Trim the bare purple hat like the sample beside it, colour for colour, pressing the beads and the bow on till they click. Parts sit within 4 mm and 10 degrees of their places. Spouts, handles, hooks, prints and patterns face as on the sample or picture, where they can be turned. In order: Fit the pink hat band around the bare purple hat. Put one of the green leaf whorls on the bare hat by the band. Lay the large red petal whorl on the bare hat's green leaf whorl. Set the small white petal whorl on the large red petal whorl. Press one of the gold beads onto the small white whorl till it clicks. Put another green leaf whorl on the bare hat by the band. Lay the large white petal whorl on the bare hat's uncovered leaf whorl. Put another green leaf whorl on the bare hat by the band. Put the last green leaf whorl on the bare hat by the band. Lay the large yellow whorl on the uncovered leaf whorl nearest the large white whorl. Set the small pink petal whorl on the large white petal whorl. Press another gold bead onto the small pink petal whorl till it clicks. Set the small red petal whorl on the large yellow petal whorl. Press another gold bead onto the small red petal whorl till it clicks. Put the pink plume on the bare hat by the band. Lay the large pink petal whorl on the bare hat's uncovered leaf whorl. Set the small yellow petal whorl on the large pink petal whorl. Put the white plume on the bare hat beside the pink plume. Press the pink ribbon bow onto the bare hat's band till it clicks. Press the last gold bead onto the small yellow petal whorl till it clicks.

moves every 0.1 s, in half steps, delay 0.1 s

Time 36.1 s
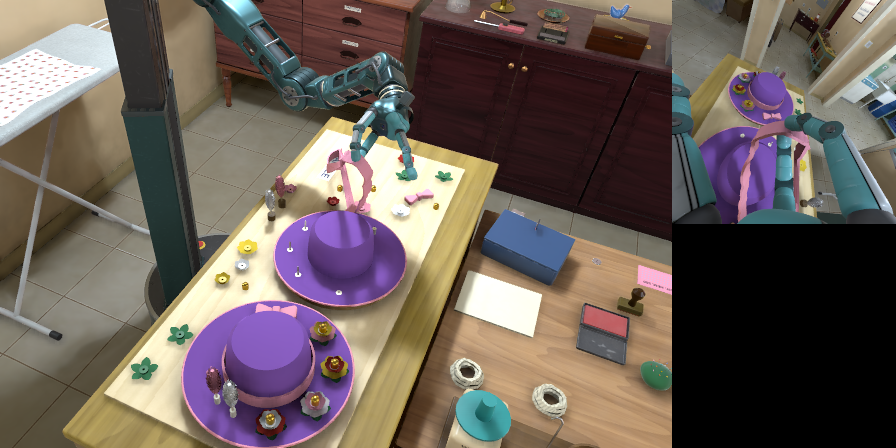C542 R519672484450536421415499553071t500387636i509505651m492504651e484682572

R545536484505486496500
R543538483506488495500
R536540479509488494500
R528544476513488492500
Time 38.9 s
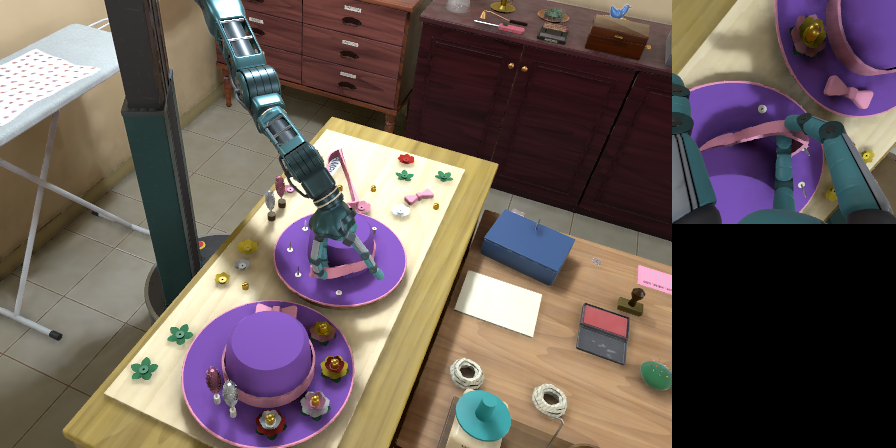C542 R503727459494595469402500520071t500387636i509505651m492504651e461665540

R475508513515514496500
R476506515512516497500
R480504517512518497500
R482502517512518497500
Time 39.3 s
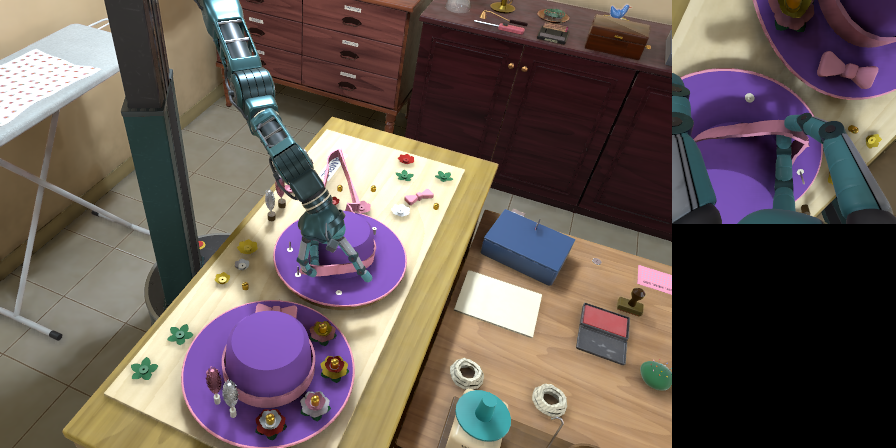C542 R497728462494598480405500531071t500387636i509505651m492504651e458666539

R482502517512518497500
R484502515511518496500
R482504517511518496500
R485504516509518494500
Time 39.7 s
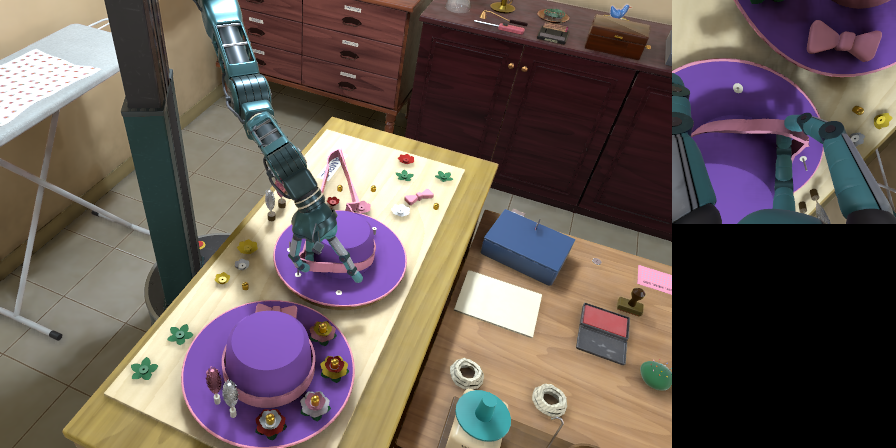C542 R494729466495599490410500543071t500387636i509505651m492504651e456670540

R484504518509518494500
R485504516509518494500
R487506518511518496500
R487510518509518494500
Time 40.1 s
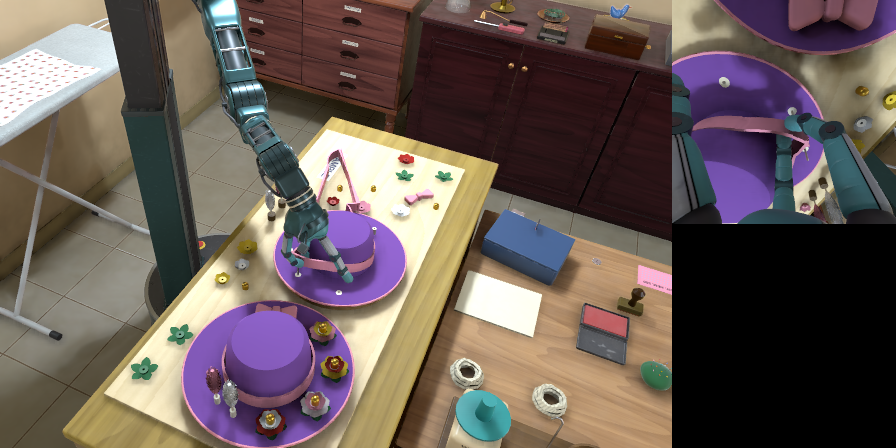C542 R491730470498600497417500555071t500387636i509505651m492504651e453676542

R487516518509518494500
R491522516509516494500
R496524512506510495500
R497524508505506496500
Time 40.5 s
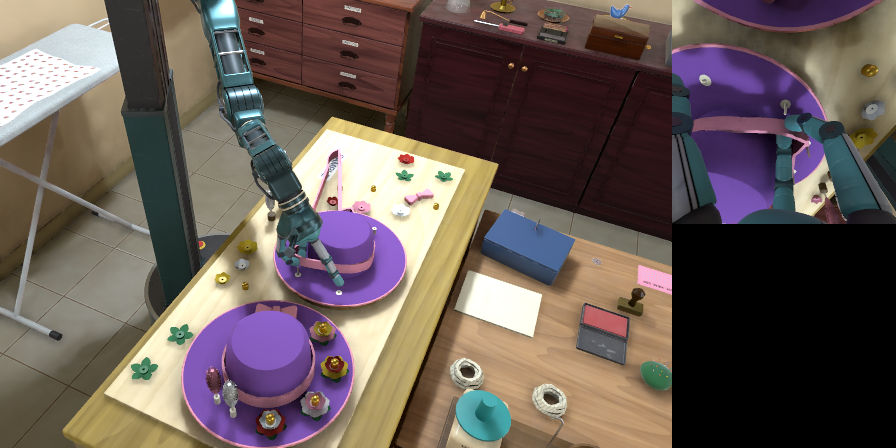C542 R489734473503600504424500565071t500387636i509505651m492504651e451680544

R498516503
R499506502
hold
hold
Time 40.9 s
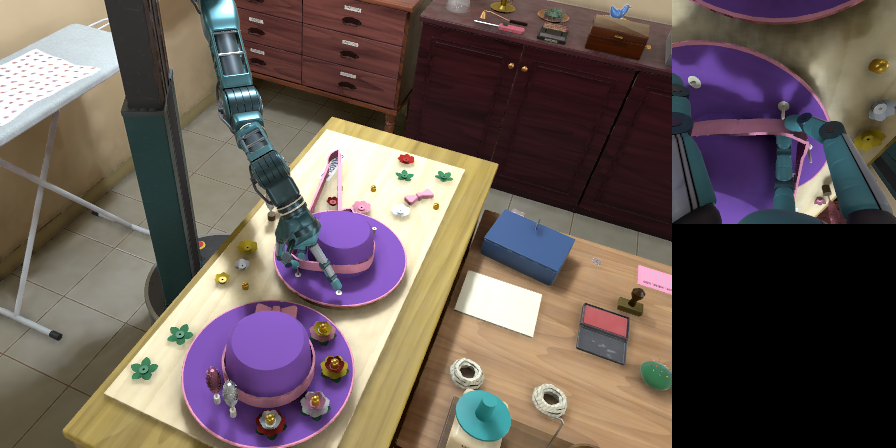C542 R488737474504600506425499566071t500387636i509505651m492504651e450681545

hold
hold
hold
hold
R499498504500504500500
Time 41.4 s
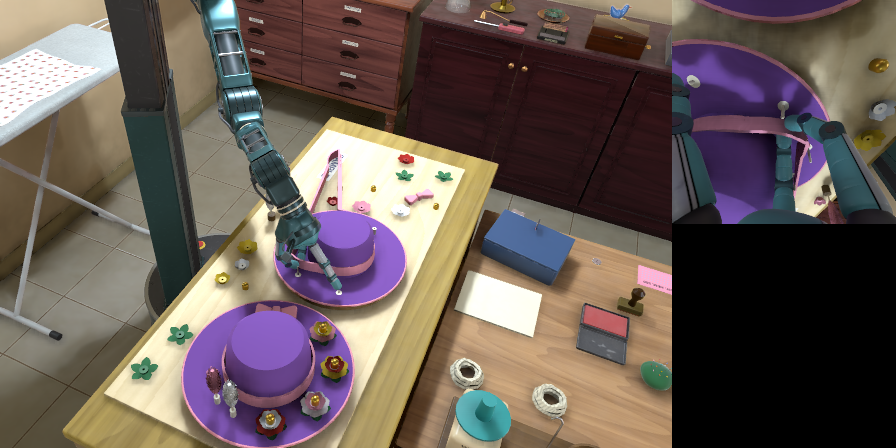C542 R488737474504600506425499566071t500387636i509505651m492504651e450681545

R497498508500510500500
R497500510498512499500
R496500512500512500500
R496500512500512500500
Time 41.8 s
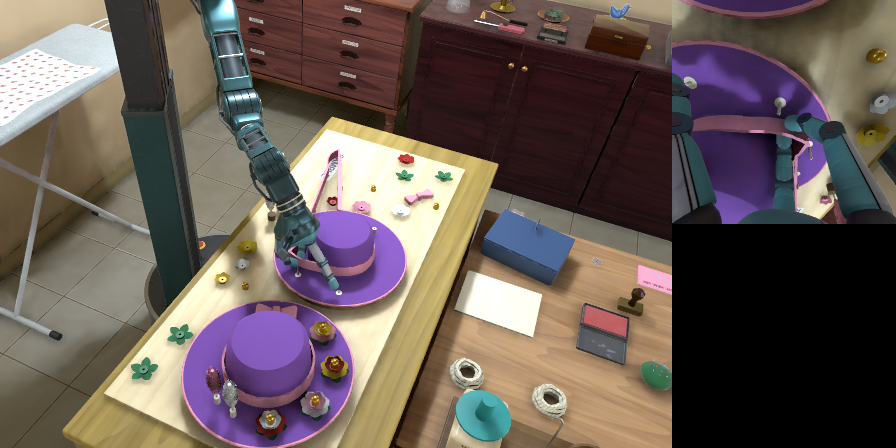C542 R488737476505600505430500571071t500387636i509505651m492504651e450684547

R494500511500512500500
R494500511500512500500
R494500511500512500500
R497500510500510500500
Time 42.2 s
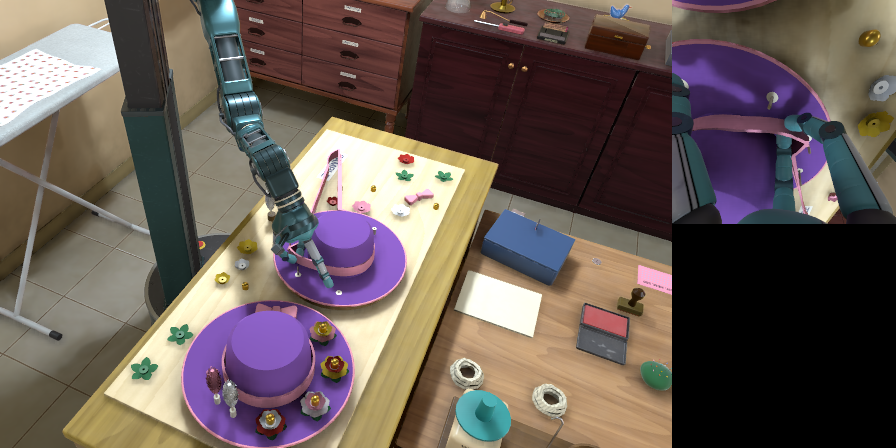C542 R487737478505600504436500577071t500387636i509505651m492504651e450688550

R496500509500508500500
R498500506
R499500502500502500500
hold
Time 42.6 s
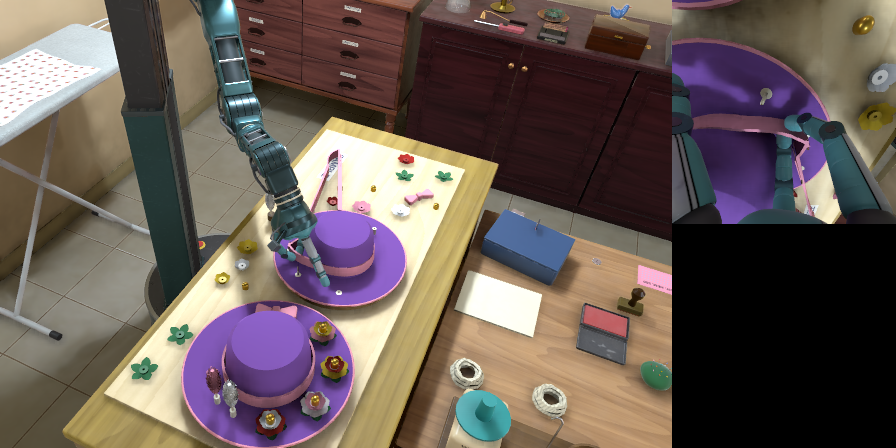C542 R486737480506600504440500580071t500387636i509505651m492504651e449690552

hold
Rt500503503i499500500m499501501
Rt500500499i507504502m492505502
Rt500500499
Rt500500499i506503501
Rt500499500
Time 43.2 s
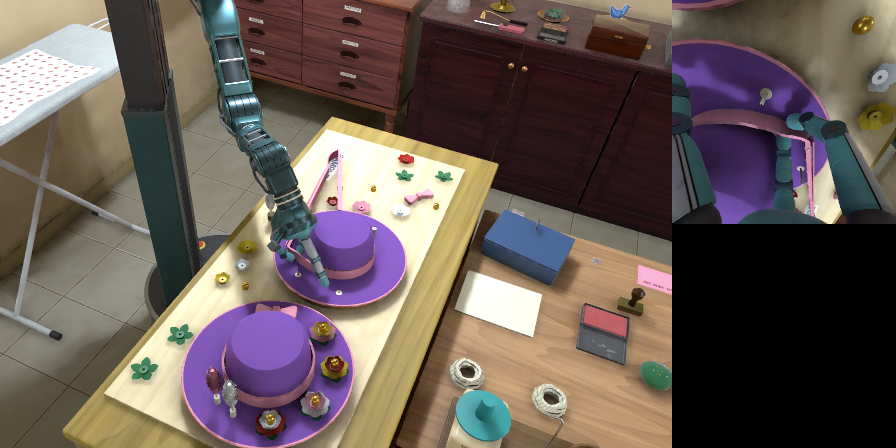C542 R486737480505600504440500580077t500388637i513507652m487507652e449690552

Rt500499500
hold
Rt500501501
Rt500501500
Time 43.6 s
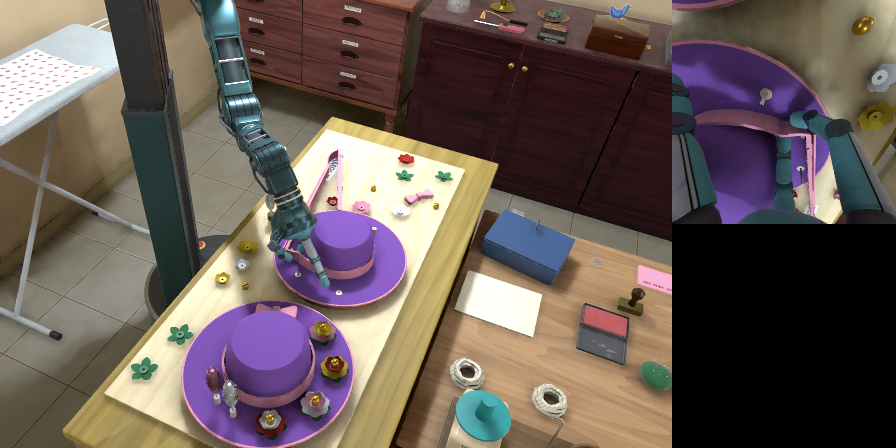C542 R486737479505600504440500580082t500387636i515509653m484509653e449690552

hold
hold
R500476500
R500454500t500499500
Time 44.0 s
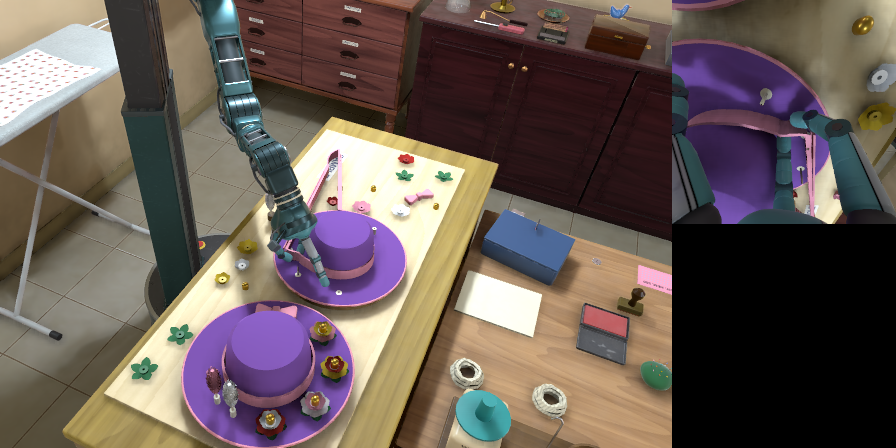C542 R486735480505600504440500580082t500388636i515509653m484509653e449690552

R496448499
R491458498
R494476498t500501501
R498492499
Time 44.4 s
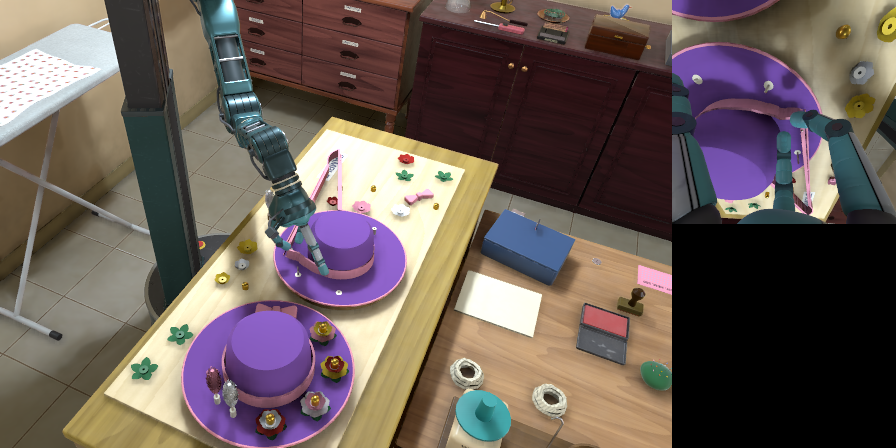C542 R485726479506600504440500580083t500387636i515509653m484509653e449689551

hold
R500500500t500501500
hold
hold
R502484514502496501500t500533515i505503500m495503500
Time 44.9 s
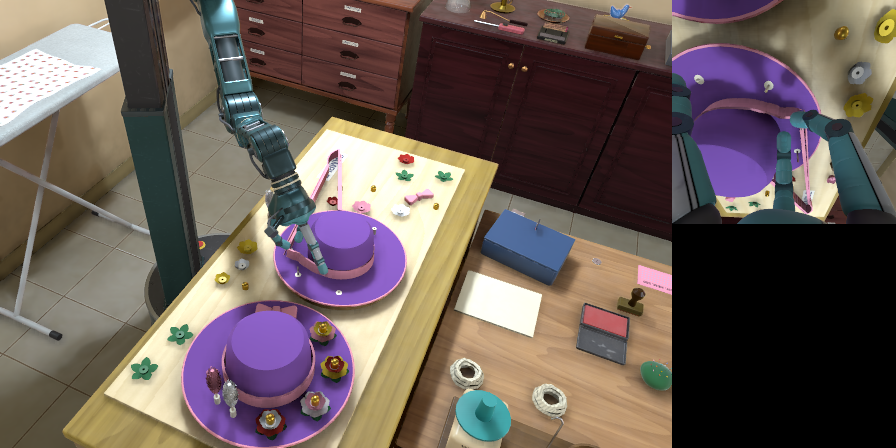C542 R485726479505600504440500580081t500389637i515509653m484509653e449688550

R507468530500490503500t500538516
R511450551499482504500t500537512m496502500
R514444571500476507500t500524503
R516460588496470505500t500519500
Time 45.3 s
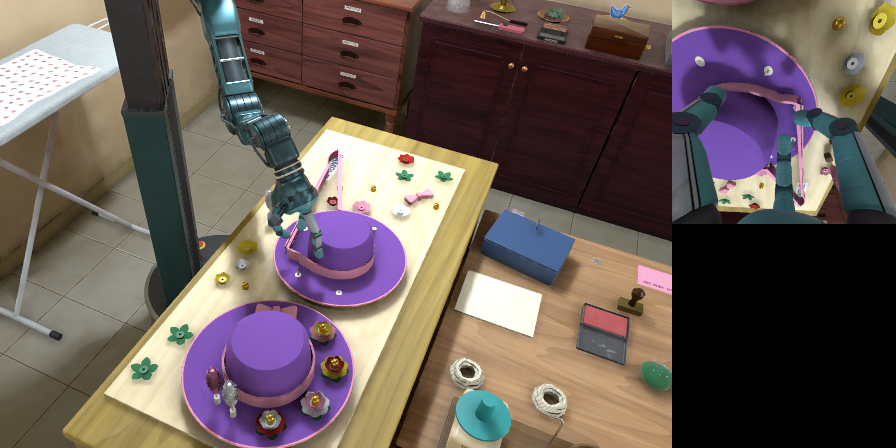C542 R486720485503600504435499576064t500424652i519511653m480511653e450690552

R519484597495466504500t500518500
R519502600496464502500t500516500
R519508597497462500500t500513500
R517514596500462500500t500512500
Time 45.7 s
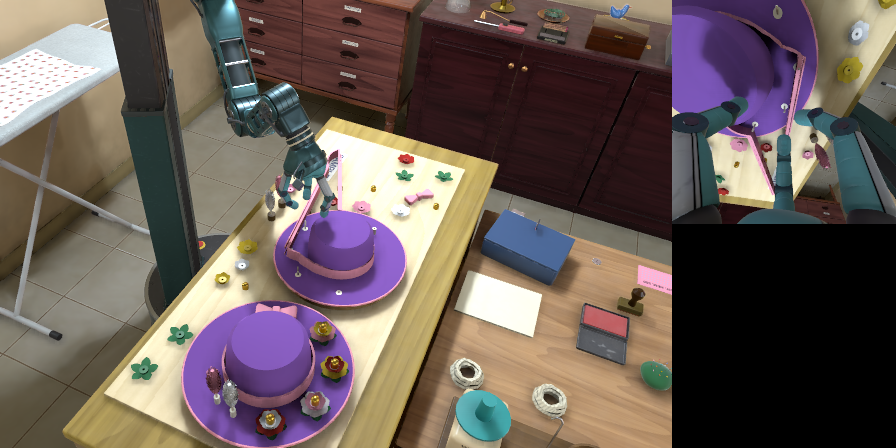C542 R490715505500600500419500558050t500447653i520512653m480512653e452697561

R517518593502462501500t500512500
R517520590502462501500t500512500
R516518588503464500500t500513500
R516518585503464500500t500513500
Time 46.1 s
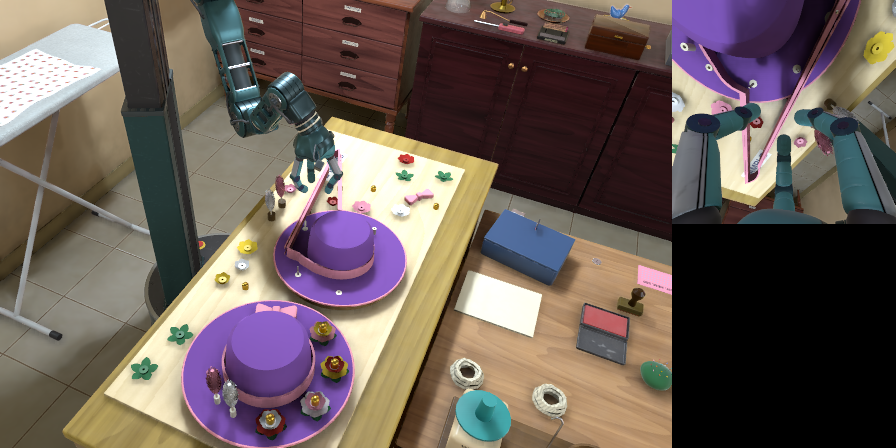C542 R494718524499600499406500534040t500462653i520512653m480512653e452705572

R514518584501464498500t500504499i499499499m501499499
R514516581501464496500t500507497i490494495m510494495
R514514578499464494500t500503500i501500500m499500500
R514514574499464494500t500504500i496498499m503498499
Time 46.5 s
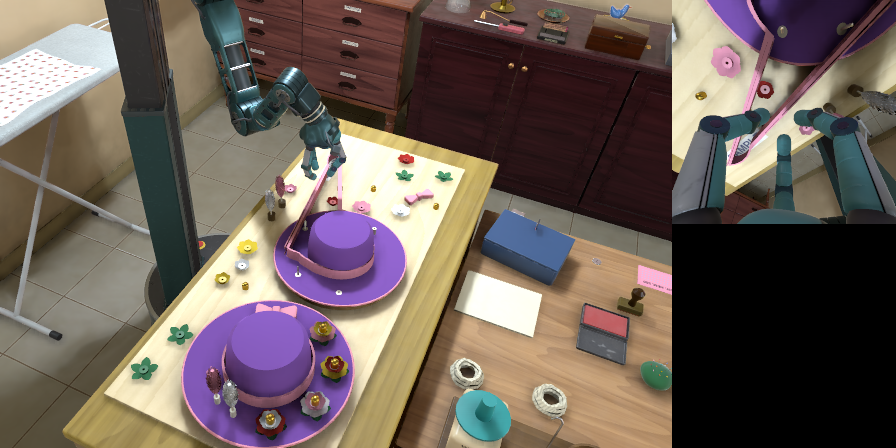C542 R498722542501600499400501507030t500472652i518510651m482510652e450710582

R513516572500464493500t500510497i490494495m510494495
R511516571500464493500t500517493i481489489m519489489
R512514570500464493500t500499501i506503502m494503502
R514514568500464493500t500493504
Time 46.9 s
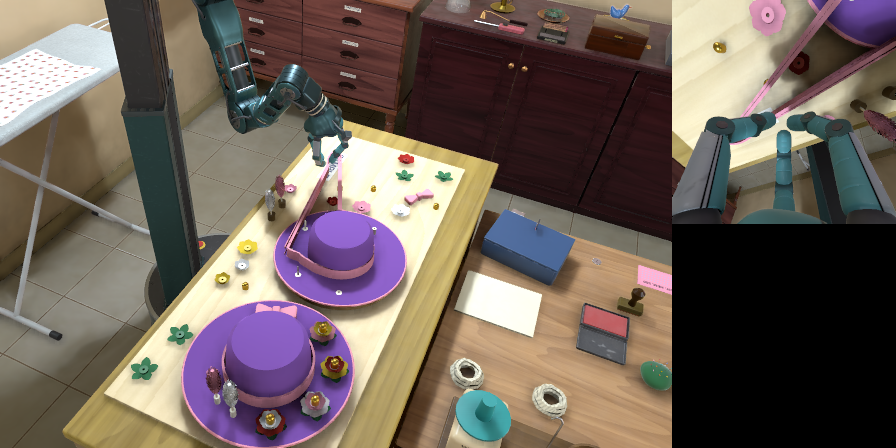C542 R501725558506600499402506480006t500484649i508504647m492504647e447713590

R512514567501464496500
R512514567500464497500
R512514567501464498500
R511518558501468506500
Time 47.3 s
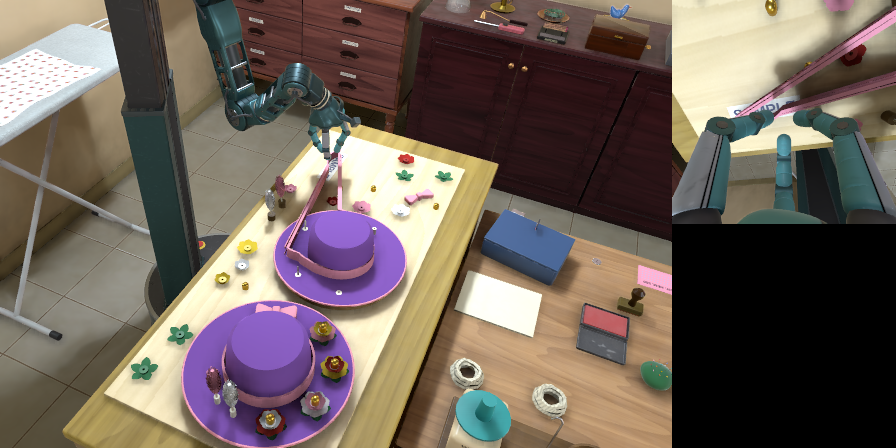C542 R504728575510600501413509452029t500477653i519511652m480511652e444716598

R508520549499474512500
R509522532498482513500
R505522519496490512500
R502514507498496506500
